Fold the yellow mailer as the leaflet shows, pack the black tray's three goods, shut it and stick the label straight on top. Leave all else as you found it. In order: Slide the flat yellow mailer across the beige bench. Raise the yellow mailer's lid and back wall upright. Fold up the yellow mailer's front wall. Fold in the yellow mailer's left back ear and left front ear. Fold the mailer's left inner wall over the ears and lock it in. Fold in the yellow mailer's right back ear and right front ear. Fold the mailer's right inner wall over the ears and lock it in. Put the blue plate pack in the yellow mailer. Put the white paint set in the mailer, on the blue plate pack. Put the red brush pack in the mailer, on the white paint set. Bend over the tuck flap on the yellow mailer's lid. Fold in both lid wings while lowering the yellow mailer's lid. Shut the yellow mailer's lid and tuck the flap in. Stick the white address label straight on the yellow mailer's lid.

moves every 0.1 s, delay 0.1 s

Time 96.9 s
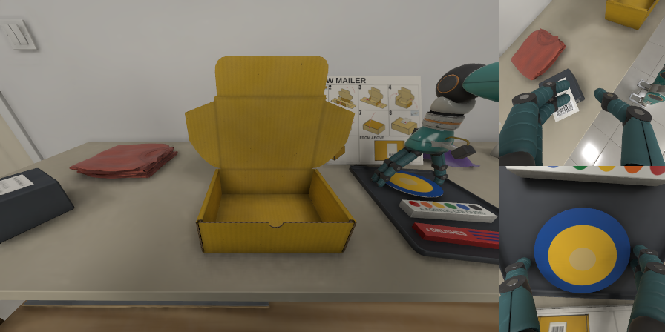C527 R608562347500600500400500499126t500416640i512581643m488580643e609494272 L394515290541577550556522420036t500527646i512474646m488475646e365490189 E500528

R500500500t500507503i500493502m500493502
R500500500t500506503i500494501m500494501
R500499500i500497501
Rt500505503i500493501m500494501
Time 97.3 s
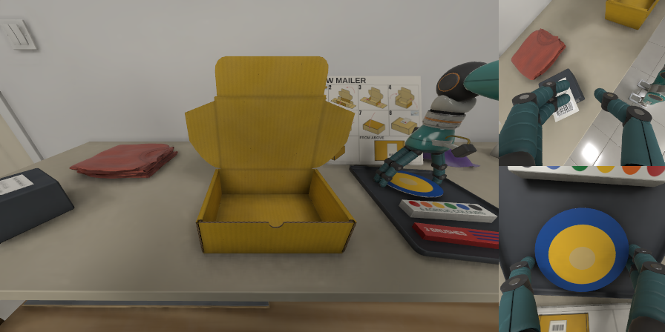C527 R608561346500600500400500499126t500420643i512573646m488573646e609494272 L394515290541577550556522420036t500527646i512474646m488475646e365490189 E500528

Rt500506502m500494500
Rt500507501
Rt500504501i500501500m500495500
Rt500507503i500496501m500497501
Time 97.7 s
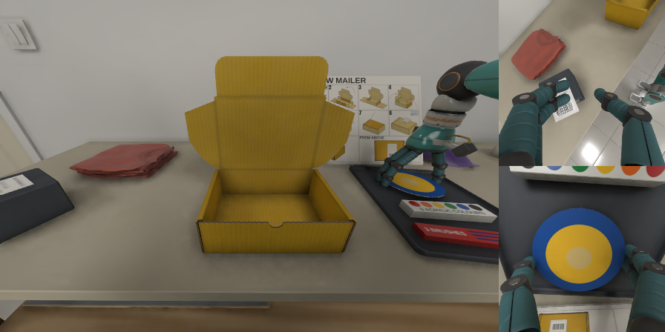C527 R608561346500600500400500499126t500423644i512568647m488567646e609494272 L394515290541577550556522420036t500527646i512474646m488475646e365490189 E500528

Rt500511505i500491502m500493502
Rt500517506i500487503m500489503
hold
R500501500t500517505i500488503m500488503
